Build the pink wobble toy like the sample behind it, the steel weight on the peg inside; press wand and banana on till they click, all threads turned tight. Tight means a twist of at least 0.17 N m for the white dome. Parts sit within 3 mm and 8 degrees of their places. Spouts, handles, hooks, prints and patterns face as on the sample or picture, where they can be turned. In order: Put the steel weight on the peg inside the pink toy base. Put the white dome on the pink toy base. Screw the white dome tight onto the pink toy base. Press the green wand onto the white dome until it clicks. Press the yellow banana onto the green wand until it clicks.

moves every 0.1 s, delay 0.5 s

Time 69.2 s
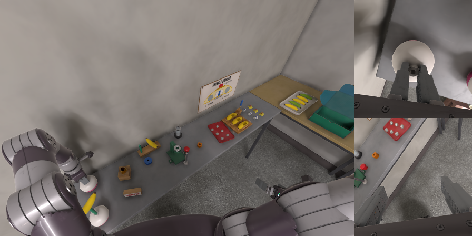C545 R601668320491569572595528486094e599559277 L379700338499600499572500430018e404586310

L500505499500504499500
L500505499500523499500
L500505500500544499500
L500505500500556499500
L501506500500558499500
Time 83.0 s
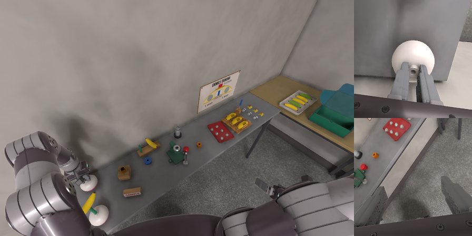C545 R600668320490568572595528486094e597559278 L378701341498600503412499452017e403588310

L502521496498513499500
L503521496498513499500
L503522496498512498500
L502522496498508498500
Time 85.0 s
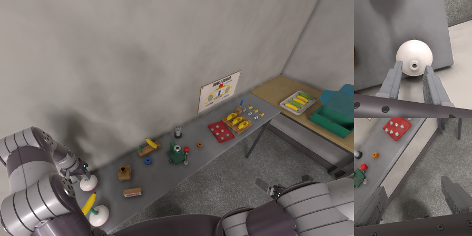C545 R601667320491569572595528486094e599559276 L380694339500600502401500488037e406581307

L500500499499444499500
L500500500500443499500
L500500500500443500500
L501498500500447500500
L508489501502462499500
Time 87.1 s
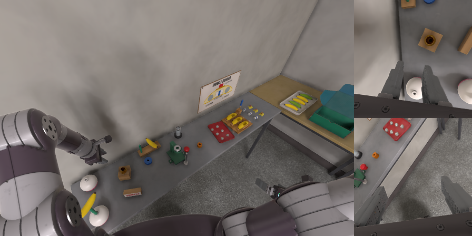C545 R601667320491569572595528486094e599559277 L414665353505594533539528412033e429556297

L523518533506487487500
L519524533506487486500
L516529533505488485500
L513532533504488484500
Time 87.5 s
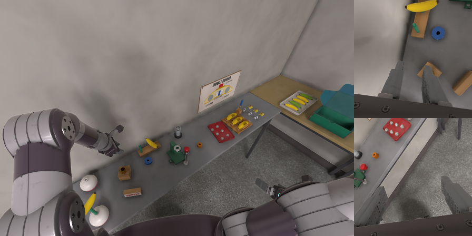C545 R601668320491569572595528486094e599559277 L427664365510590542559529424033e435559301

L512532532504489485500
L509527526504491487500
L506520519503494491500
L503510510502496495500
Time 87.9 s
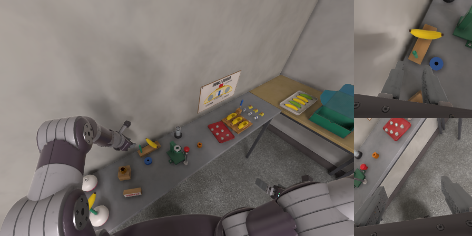C545 R601668320491569572595528486094e599559276 L439672380518583552579520442033e438571307

L501503504
L500500500501500499500
hold
hold
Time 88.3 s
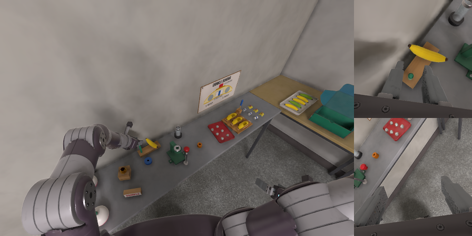C545 R601668320491569572595528486094e599559276 L445685393526577559589504455033e438588315

hold
L500512502
L501524505
L502528504
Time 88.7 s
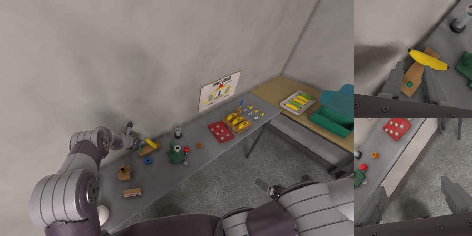C545 R601668320491569572595528486094e599559276 L446688396528574561591500459033e438592317

L501523502
L500519500
L500516499
L500515498
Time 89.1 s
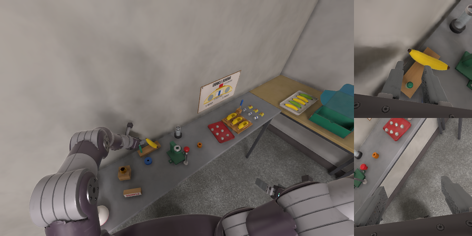C545 R601668320491569572595528486094e599559276 L446690397528574561591500458033e437594318

L499515499
L499515499
L499514499
L499509499
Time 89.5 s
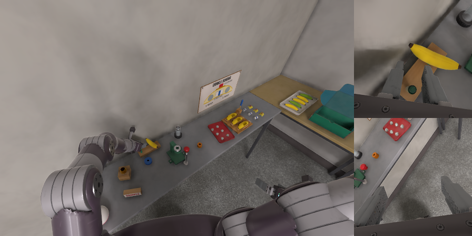C545 R601668320491569572595528486094e599559276 L446700398528574561591500458033e438604320

hold
hold
L500498499500500500466
L500499499
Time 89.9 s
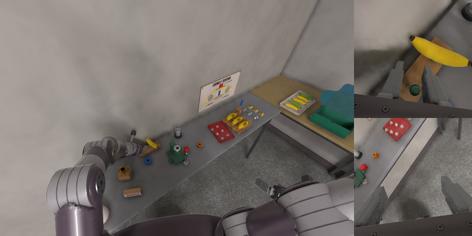C545 R601668320491569572595528486094e599559276 L446707398528574561591500458033e437610321

hold
hold
hold
hold
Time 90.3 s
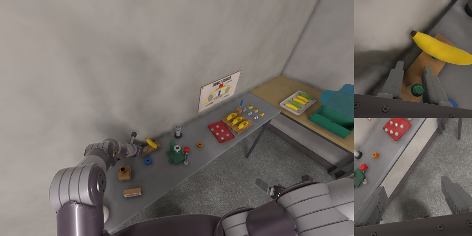C545 R601668320491569572595528486094e599559276 L446710398528574561591500458033e437613321

L499492499
L499485499
L497477495500498500500
L494472488500496500500
L488467477500493500500
L482465467500489500500
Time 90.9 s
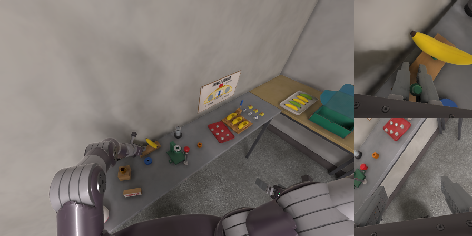C545 R601668320491569572595528486094e599559276 L446710398528574561591500458015e437613321

L478465462500487500500
L475466461499487500500
L470471463499486500500
L464476464499485500500
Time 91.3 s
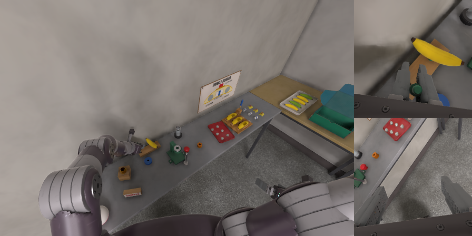C545 R601668320491569572595528486094e599559276 L445700395525574562593500462015e438604318

L458483467499485500500
Re499500500 L453489469499486500500e487484482
L449494472499486500500e483490487
L447498475500486500500e482496488
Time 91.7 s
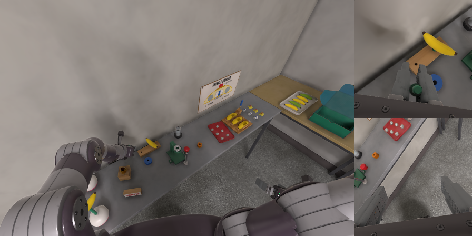C545 R601668320490569572595528486094e599559277 L435685380513574566598500480015e438589304

L446500475500486501500e482500488
L446500475499486501500
L446500475499486500500
L447502475500486500500
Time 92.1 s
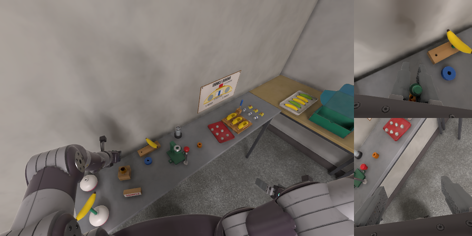C545 R601668320491569572595528486094e599559277 L418678367500574567600500500015e434580293

L452511477500487501500
L460520481500490501500
L476526488500494501500
L490526495
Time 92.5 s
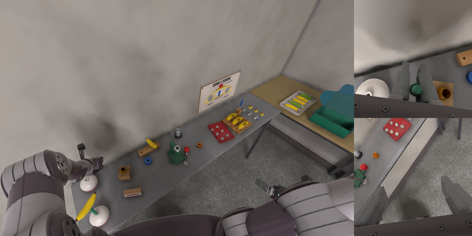C545 R601668320490569572595528486094e599560277 L396679357487574566598500519015e427579288

Re499500500 L498518498e495513505
L500508499e496503504
Le499499502
hold
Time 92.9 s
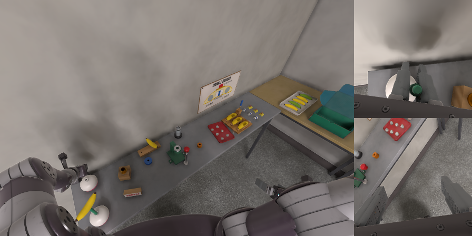C545 R601668320490569572595528486094e599560277 L378684348478574563594500534015e419583286

hold
L500501499
L499503498
L499504498
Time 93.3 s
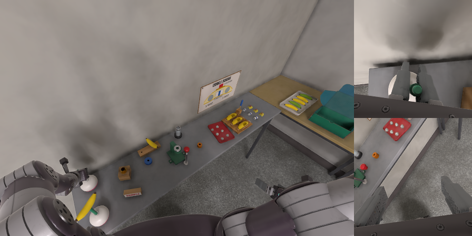C545 R601668320491569572595528486094e599559276 L377691347476574563594501535015e416589287

L499504498
L499504499
L500505500
L500505500
L500505499
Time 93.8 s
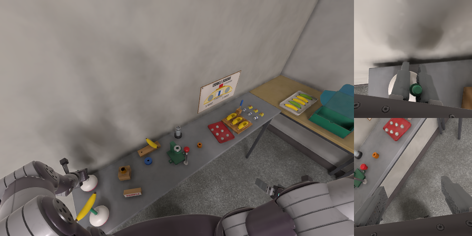C545 R601668320491569572595528486094e599559277 L377691347476574563594500535015e416589287

L500504499
L500504499
L500504500
L500505500
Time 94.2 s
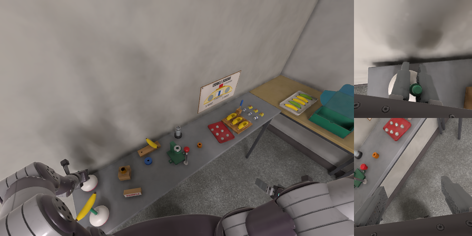C545 R601668320491569572595528486094e599559277 L377694347476574563594500535015e415591287

L500505500
L500499499
hold
L498499501
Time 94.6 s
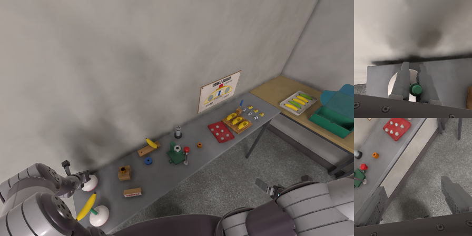C545 R601668320491569572595528486094e599559277 L377696347476574563594500535015e415593288

hold
hold
hold
L500496500
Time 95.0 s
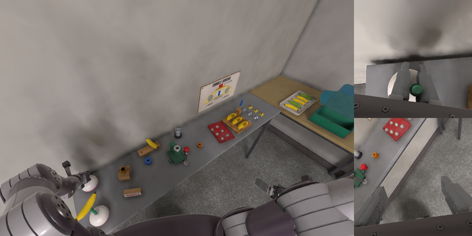C545 R601668320491569572595528486094e599560277 L377696347476574563594500535015e415593288

L500494500
hold
L500498499
hold
hold
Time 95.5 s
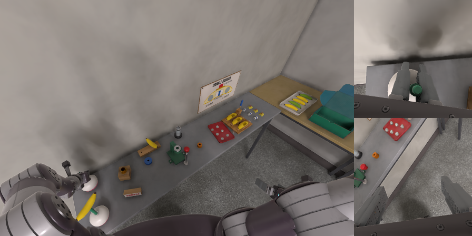C545 R601668320491569572595528486094e599559277 L377696347476574563594500535015e415594288

hold
L500502499
L500504499500500500518
hold
hold
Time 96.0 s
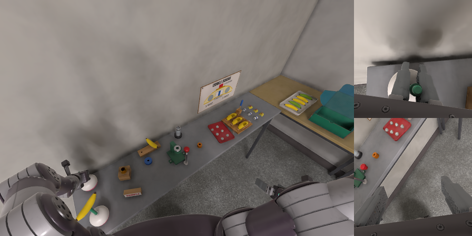C545 R601668320491569572595528486094e599559277 L377695347476574563594500535015e415592287

hold
L500499498
L503494492
Re499500500 L506489485e501484494
L507484480
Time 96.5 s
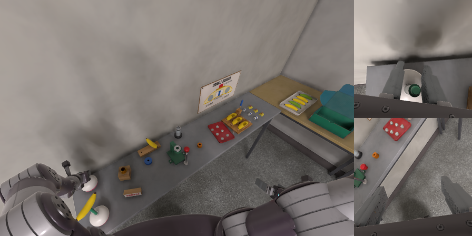C545 R601668320491569572595528486094e599559276 L377696347476574563594500535033e415593288

L508482479
Re499500500 L508478477e504474488
L509476477
L505484485
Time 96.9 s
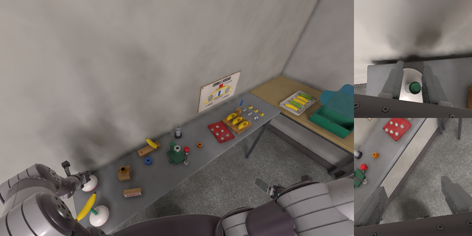C545 R601668320491569572595528486094e599560276 L377695346476574563594501535033e415592287

L502495494499500499500
L500500499
hold
hold
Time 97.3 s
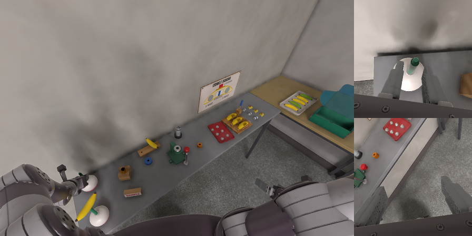C545 R601668320491569572595528486094e599560277 L380689338476574563594501535033e417583282

hold
L499485499500498500514
L499469500499496500500
L498456500499494499500
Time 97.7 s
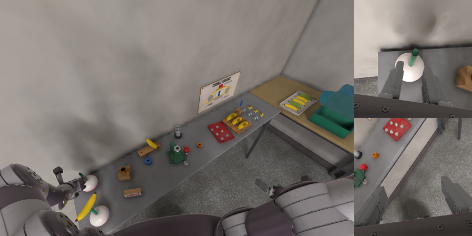C545 R601669320491569572595528486094e598560277 L382684333476575562594500535033e418579280

L499450500498493499500
L501446502498493499500
L505447506498492499500
L514454514497491499500
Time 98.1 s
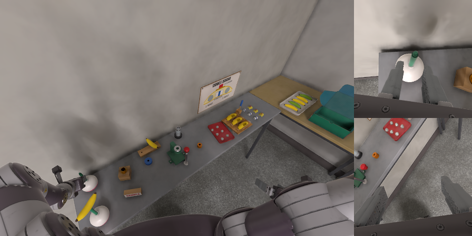C545 R601668320491569572595528486094e599560276 L382681333475575562593500537046e419577279

L521462520497491498500
L520477519498494498500
L516491514499496499500
L513498511499497499500
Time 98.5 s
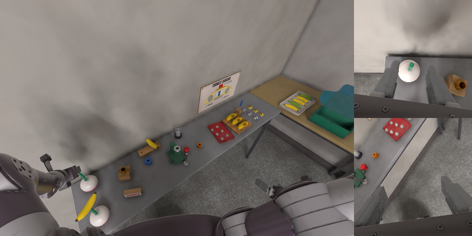C545 R601669320491569572595528486094e598560277 L382660333470576557589500546047e427561275

L512497510
L511497510500498500500
L511498510500498500500
Re499500500 L517499515500496500500e504497510
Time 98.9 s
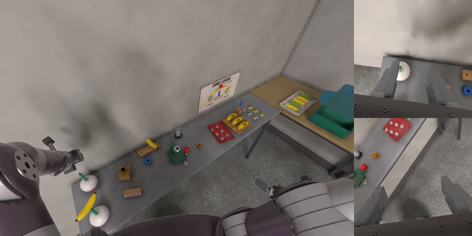C545 R601669320491569572595528486094e598560277 L390647340466579551583500555047e437551273

L528500524499495500500
L536500532499493499500
L539500534499493498500
L539500534499493498500
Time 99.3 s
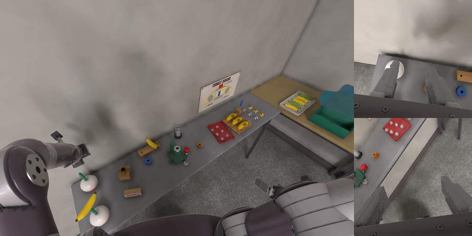C545 R601669320491569572595528486094e598560277 L395646344465580549581500558047e440553273

L540500534499493499500
L540501535499493499500
L539504534499493498500
L538510533499494498500
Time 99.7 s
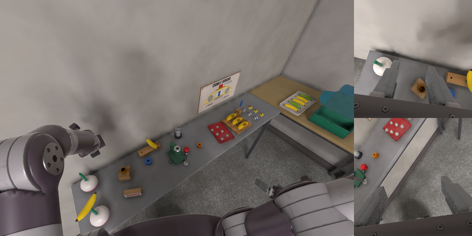C545 R601669320491569572595528486094e598560277 L407646355461581545576500565047e443552280

L537517532499495498500
L534525530500496498500
L530533527
L526538523
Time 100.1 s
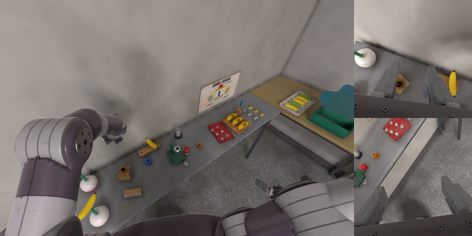C545 R601669320491569572595528486094e598560276 L425646370458582539569501573047e449555292

L523542520
L521544519
L521545519
Re499500500 L521545519e515541524
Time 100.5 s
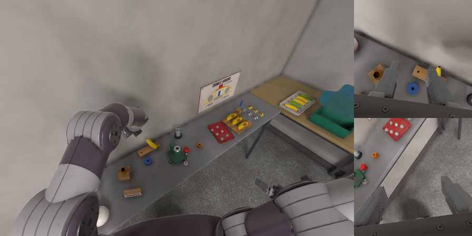C545 R601669320491569572595528486094e598560276 L438653381457584534563501577047e456564306

L521545519501501500500
L518541517
L514533513
L509522509
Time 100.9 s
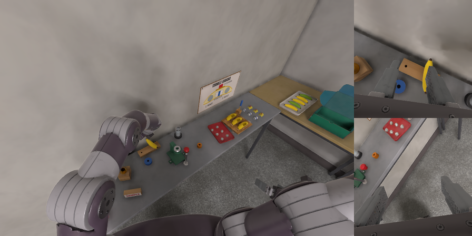C545 R601669320491569572595528486094e598560276 L451673392458584534563500578047e463580318

L503510504
L500502502
hold
hold
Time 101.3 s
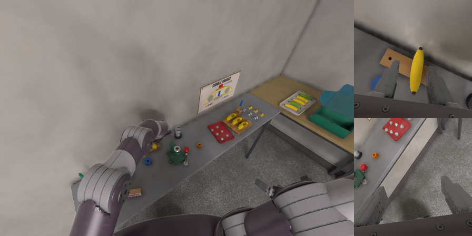C545 R601669320491569572595528486094e597561276 L460691399457584534563501578047e469599326

hold
hold
hold
L498498499
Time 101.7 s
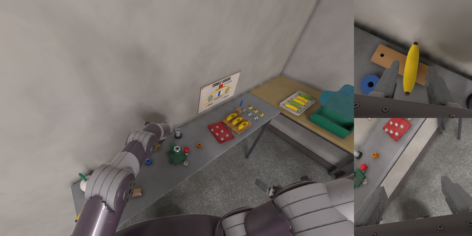C545 R600669320491569572595528486094e597560276 L462695401458584535563500577047e471606328

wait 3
L495512502
L492524505499500500500
L492526504
L496520502
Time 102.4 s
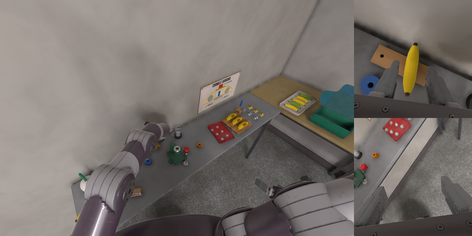C545 R600669320491569572595528486094e597561276 L461695401458584535564500577047e470606328

L499516500
L500514499
L499509499
hold
L499500499
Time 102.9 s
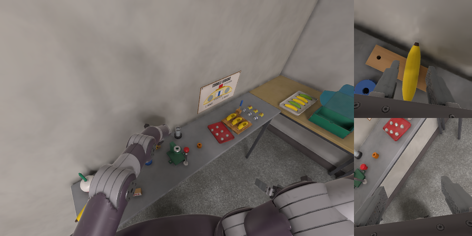C545 R600669320491569572595528486094e597560276 L459703403458584534564501577047e469614329

L499499498500500500460
L499499499500500500460
L499499499500500500464
hold
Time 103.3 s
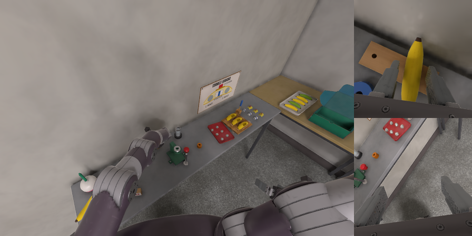C545 R601669320491569572595528486094e597561276 L459709403458584534564501577047e469620329

hold
hold
hold
Le499506496
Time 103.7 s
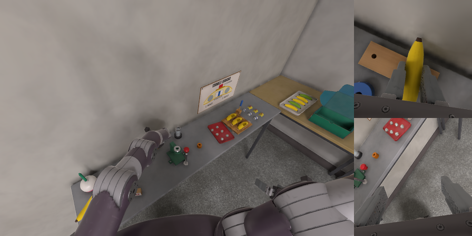C545 R601669320491569572595528486094e597561276 L459709403458584534564501577027e469620329

Le498510493
Le498512492
L500497499e498508493
Re500500500 L500491499e499496497
L499483498501501500500
L498475490500503500500
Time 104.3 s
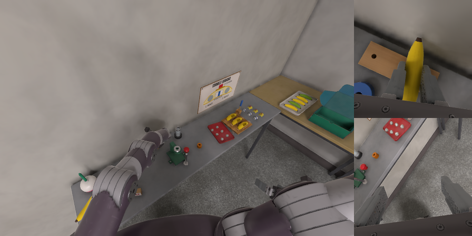C545 R600669320491569572595528486094e597561276 L459709403458584534563501577027e469621329

L498467481500506499500
L498463470500510499500
L497461462499513500500
L497461458499514500500
